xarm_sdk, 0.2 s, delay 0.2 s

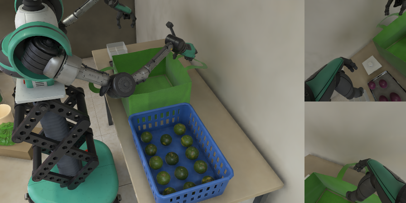R 654 42 234, -3 52 -85, 100 4 -1, 70, tips 15 4 124, 24 90 126, 6 90 125, -10 40 66, -22 39 60. L 446 388 268, -1 0 -100, -100 1 1, 57, tips 15 -11 124, 24 -82 126, 6 -83 125, -10 -41 66, -21 -40 59. Base. Camera 146 -1065 990, 22 72 -66, 95 -30 0
right.set_servo_cartesian([654.2, 42.1, 233.9, -179.6, -31.5, 92.3])
right.set_gripper_position(623)
right.move_thumb(15.0, 4.4, 124.4)
right.move_index(23.8, 89.6, 125.6)
right.move_middle(5.9, 89.8, 125.3)
right.move_ring(-9.7, 40.2, 66.4)
right.move_little(-21.6, 38.8, 59.5)
left.set_servo_cartesian([445.9, 388.4, 268.0, 179.2, -0.2, -90.6])
left.set_gripper_position(501)
left.move_thumb(15.0, -10.9, 124.3)
left.move_index(23.7, -82.3, 125.6)
left.move_middle(5.8, -82.8, 125.4)
left.move_ring(-9.6, -40.6, 65.7)
left.move_little(-20.9, -39.6, 59.2)
base.move(0.0, 0.0, 0.0)

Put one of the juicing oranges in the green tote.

right.set_servo_cartesian([627.5, -7.0, 240.5, -179.8, -29.9, 92.4])
right.set_gripper_position(620)
right.move_thumb(15.0, 4.6, 124.5)
right.move_index(23.8, 89.7, 125.6)
right.move_middle(6.0, 89.6, 125.3)
right.move_ring(-9.6, 40.5, 66.5)
right.move_little(-21.5, 38.8, 59.5)
left.set_servo_cartesian([445.9, 388.4, 268.1, 179.2, -0.2, -90.6])
left.set_gripper_position(504)
left.move_thumb(15.2, -10.6, 124.3)
left.move_middle(5.8, -82.9, 125.3)
left.move_ring(-9.7, -40.7, 65.6)
left.move_little(-20.6, -39.6, 59.1)
base.move(0.0, -0.1, 0.0)
